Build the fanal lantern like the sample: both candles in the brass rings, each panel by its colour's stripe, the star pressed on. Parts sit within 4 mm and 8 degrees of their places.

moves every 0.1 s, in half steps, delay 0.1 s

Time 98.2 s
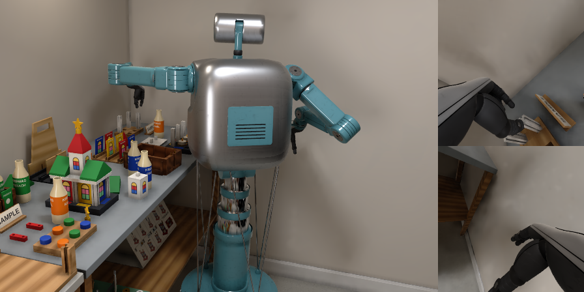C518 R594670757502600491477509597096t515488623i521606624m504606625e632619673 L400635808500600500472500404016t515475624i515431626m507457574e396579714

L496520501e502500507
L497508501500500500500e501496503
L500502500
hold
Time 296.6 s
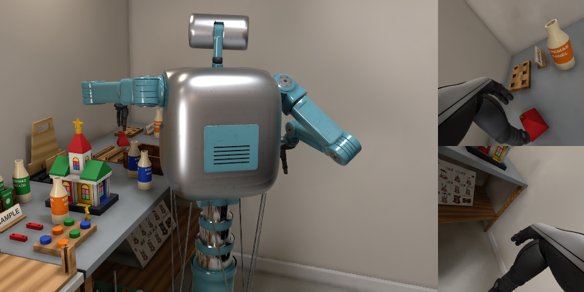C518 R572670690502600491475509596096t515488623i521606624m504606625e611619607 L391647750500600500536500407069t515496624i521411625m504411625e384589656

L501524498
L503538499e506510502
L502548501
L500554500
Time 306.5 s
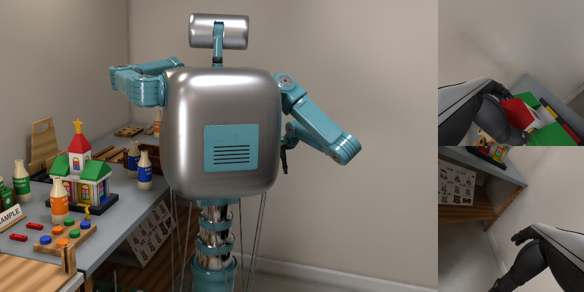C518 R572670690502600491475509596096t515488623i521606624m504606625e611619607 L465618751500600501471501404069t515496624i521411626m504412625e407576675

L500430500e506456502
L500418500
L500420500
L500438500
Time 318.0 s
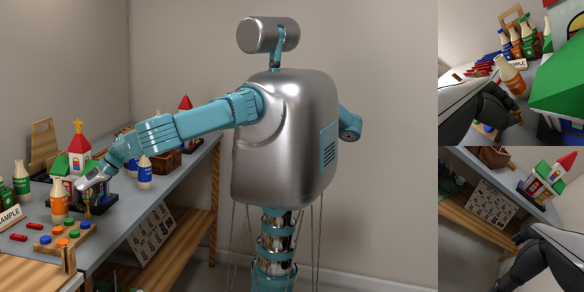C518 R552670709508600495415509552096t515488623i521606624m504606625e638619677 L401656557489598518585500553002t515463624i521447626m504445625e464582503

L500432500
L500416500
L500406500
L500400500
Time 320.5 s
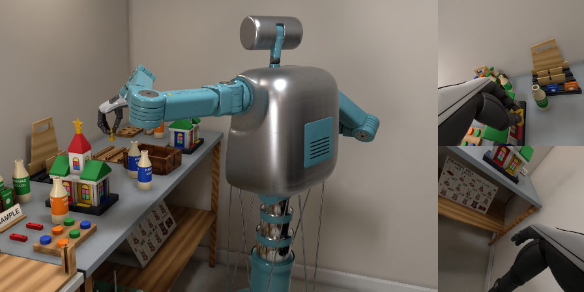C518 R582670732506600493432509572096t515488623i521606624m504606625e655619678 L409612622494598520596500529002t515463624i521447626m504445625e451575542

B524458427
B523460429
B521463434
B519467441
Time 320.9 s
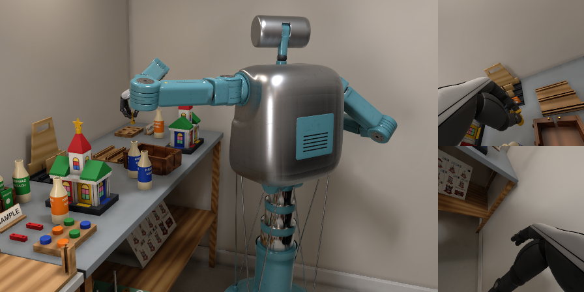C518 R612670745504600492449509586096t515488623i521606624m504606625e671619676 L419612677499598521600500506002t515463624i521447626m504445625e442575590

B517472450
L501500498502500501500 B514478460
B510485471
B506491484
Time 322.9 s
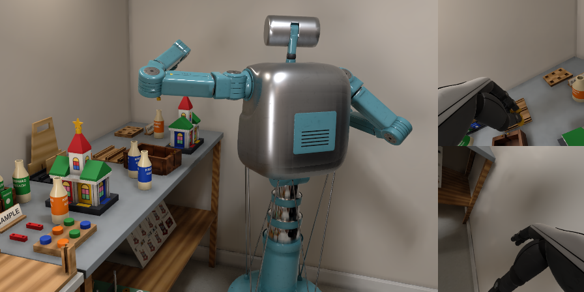C518 R635670750503600491464509593096t515488623i521606624m504606625e684619672 L438596720502598521599501488002t516463624i521447626m504445625e441573638

L563472578499508502500
L568490582501508503500e505482606
L568498582501508503500e511470593
L564504576501506503500e517462583
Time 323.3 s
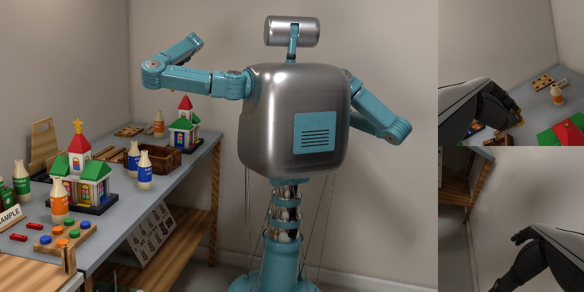C518 R635670750503600491464509593096t515488623i521606624m504606625e684619672 L454590738501598521598503482002t516463624i521447626m504445625e441568665

Re501498498 L557506567500506500500e520462569
L543510552500504500500e520470552
L530512536e516474533
L518514521e510482519
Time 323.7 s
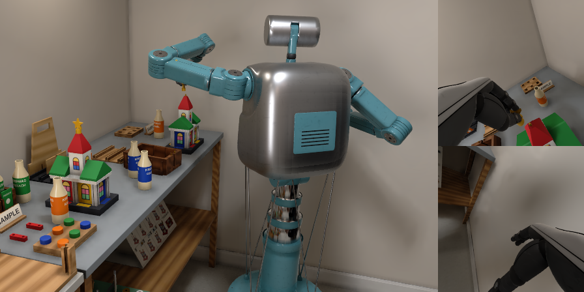C518 R635670750503600491464509593096t515488623i521606624m504606625e684619672 L463592750501598521598503479002t516463624i521447626m504445625e445561677

L509512512e506490508
L504508506
hold
hold
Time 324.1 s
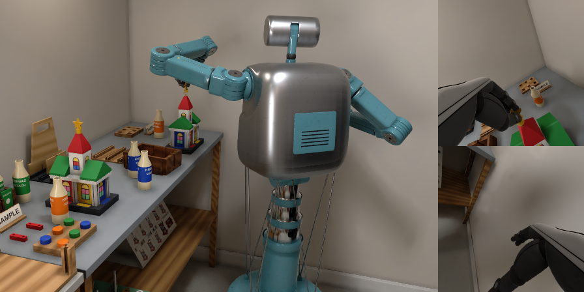C518 R635670750503600491464509593096t515488623i521606624m504606625e684619672 L465594752501598521598503479002t516463624i521447626m504445625e446559678

hold
hold
hold
L499500497
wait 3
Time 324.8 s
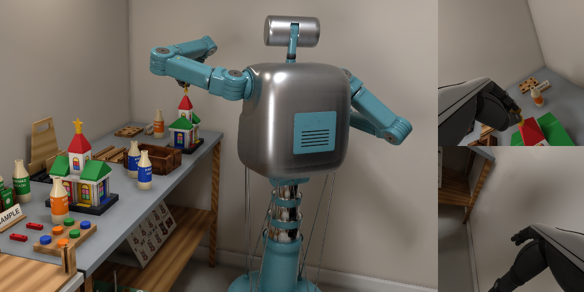C518 R635670750503600491464509593096t515488623i521606624m504606625e684619672 L465594751501598521598503479002t516463624i521447626m504445625e445559678

hold
L500502500501500504500
L500504500502500507500e501492498
L500506500502500507500e503488499
L500504500e504490501
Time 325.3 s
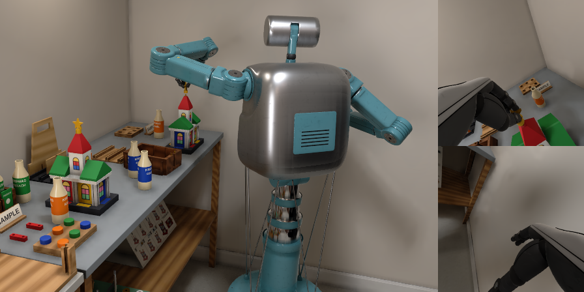C518 R635670750503600491464509593096t515488623i521606624m504606625e684619672 L465595751498598522598507479002t516463624i521447626m504445625e446558678

L500506500e502496501
L500506500
L500506500
L500508500
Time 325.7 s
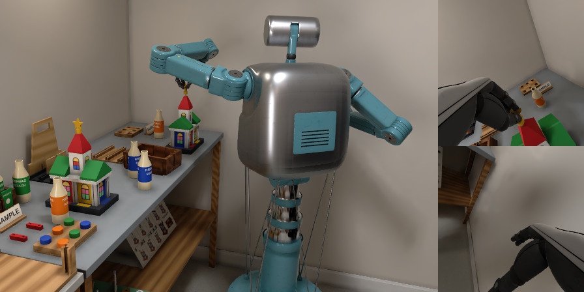C518 R635670750503600491464509593096t515488623i521606624m504606625e684619672 L465596751497597522598507479002t516463624i521447626m504445625e446558678

L501510498
L501510498
L500510500
L500508500
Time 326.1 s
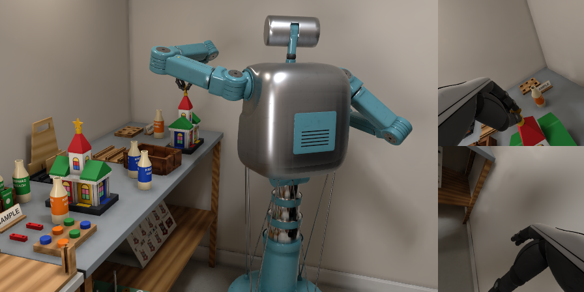C518 R635670750503600491464509593096t515488623i521606624m504606625e684619672 L465598751497597522598507479002t516463624i521447626m504445625e446559678

L500504500
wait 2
L500506500
L500510500
L500512500t501490497
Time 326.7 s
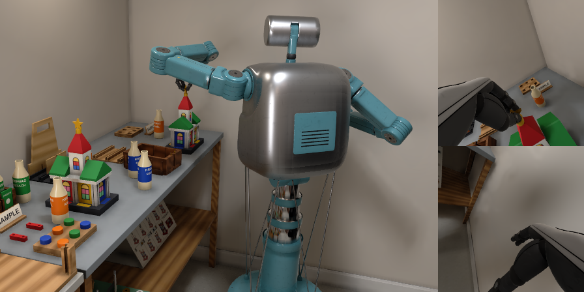C518 R636670750503600491464509593096t515488623i521606624m504606625e684619672 L465598751497597523598508479001t516463624i521447626m504445625e445559678

L500514500
hold
L498514499
hold
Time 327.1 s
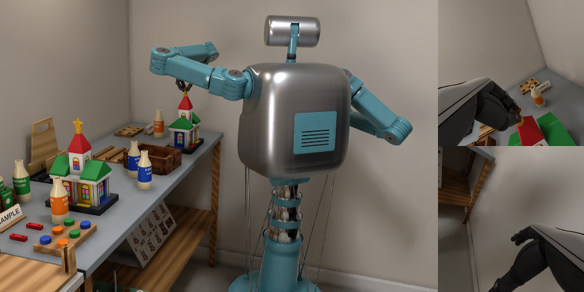C518 R636670750503600491464509593096t515488623i521606624m504606625e684619672 L465599751497597523598508479001t516462624i521447626m504445625e445559678

L500516500
hold
hold
hold
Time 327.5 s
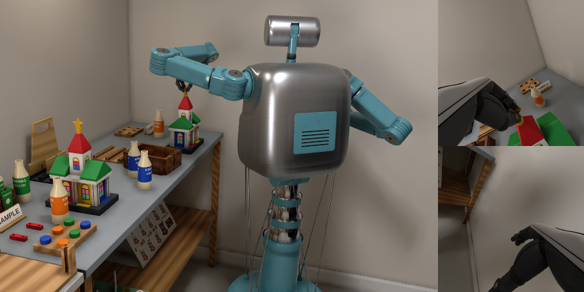C518 R636670750503600491464509593096t515488623i521606624m504606625e684619672 L465599751497597523598508479001t516462624i521447626m504445625e445560678

L500498500500500500500
L498496499
L497494501
L500492500
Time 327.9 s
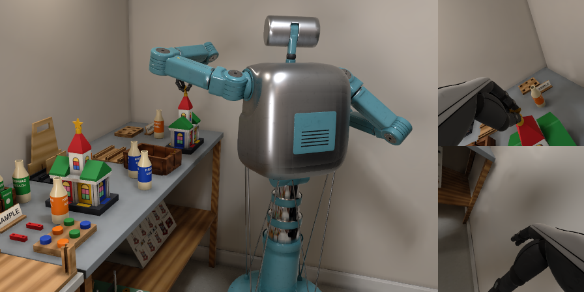C518 R635670750503600491464509593096t515488623i521606624m504606625e684619672 L464599751497597523598508479002t516463624i521447626m504445625e445559678

hold
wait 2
L500502500
L502506501500498500500
hold
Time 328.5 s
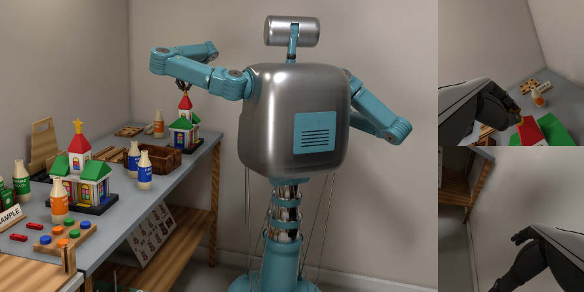C518 R635670750503600491464509593096t515488623i521606624m504606625e684619672 L465598751497597523598508479002t516463624i521447626m504445625e445559678

hold
hold
Lt501495499i500504499m500502499
Lt500501500i500501500m500501500
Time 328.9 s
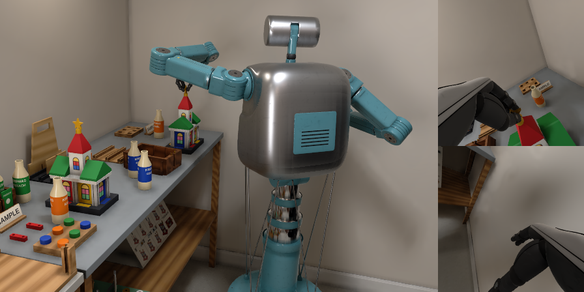C518 R635670750503600491464509593096t515488623i521606624m504606625e684619672 L465599751497597523598508480002t516463624i521447626m504445625e445559678

Li500499500m500499500
Lt500501500i500498500m500498500
Lt500502500i500497500m500497500
Lt500503500i500497500m500497500
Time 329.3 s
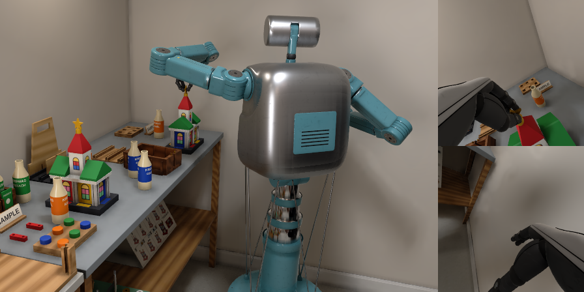C518 R635670750503600491464509593096t515488623i521606624m504606625e684619672 L465599751497597523598508480006t516465624i522445626m504443626e446559678

Lt500508500i500489500m500491500
Lt500513500i500485500m500487500
Lt500517500i499482499m500483500
Lt500512500
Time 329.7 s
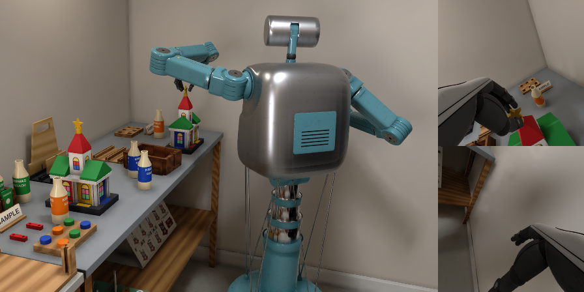C518 R635670750503600491464509593096t515488623i521606624m504606625e684619672 L465599751497597523598508480026t516474624i522433626m504433626e446559678

Lt500506500
Li500497500
hold
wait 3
L500494500
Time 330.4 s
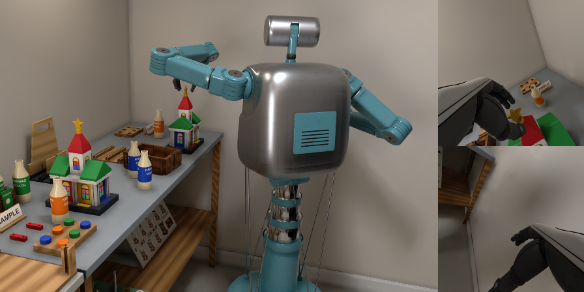C518 R635670750503600491464509593096t515488623i521606624m504606625e684619672 L465599751497597523598508480045t515483624i521423625m504424626e445559678

L500484500
L500466500
L501444498e508464494
L511438483e511446483
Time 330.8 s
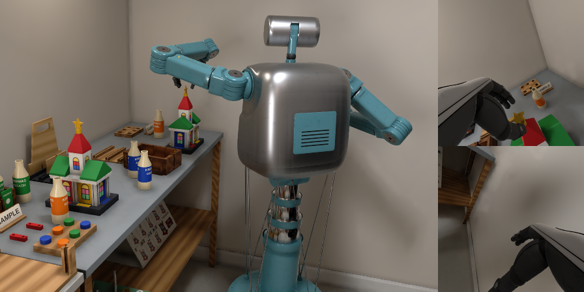C518 R635670750503600491464509593096t515488623i521606624m504606625e684619672 L465592751497597523598508480045t515483624i521423625m504424626e446556678

L524446456e510438465
L535464432e509438450
L540482419e509448446
L542496419e507462451
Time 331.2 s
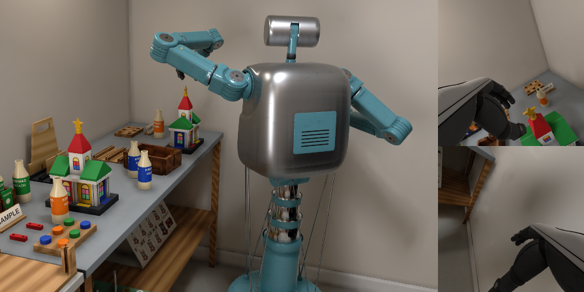C518 R635670750503600491464509593096t515488623i521606624m504606625e684619672 L470584741497597524598508480045t515483624i521423625m504424626e448546672

L538502424e503478461
L530502441
L521502461
L511500481
